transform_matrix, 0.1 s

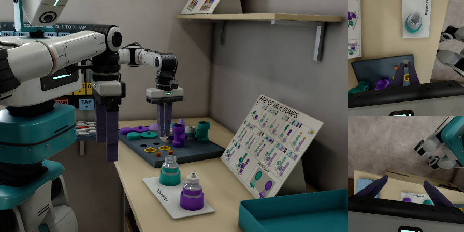R 355 -162 228, 0 0 -100, -57 82 0, 128. L 375 303 131, 0 1 -100, -72 -70 0, 15. Base. Camera 714 -959 529, -23 94 -25, 97 24 3
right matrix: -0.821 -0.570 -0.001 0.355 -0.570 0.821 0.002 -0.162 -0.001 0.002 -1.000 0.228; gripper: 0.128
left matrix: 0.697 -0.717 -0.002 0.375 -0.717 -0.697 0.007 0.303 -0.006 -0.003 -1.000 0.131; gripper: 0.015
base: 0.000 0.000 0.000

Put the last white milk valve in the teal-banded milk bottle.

right matrix: -0.821 -0.570 -0.001 0.355 -0.570 0.821 0.003 -0.162 -0.001 0.004 -1.000 0.227
left matrix: 0.806 -0.592 -0.006 0.393 -0.592 -0.806 -0.002 0.261 -0.004 0.005 -1.000 0.138; gripper: 0.010
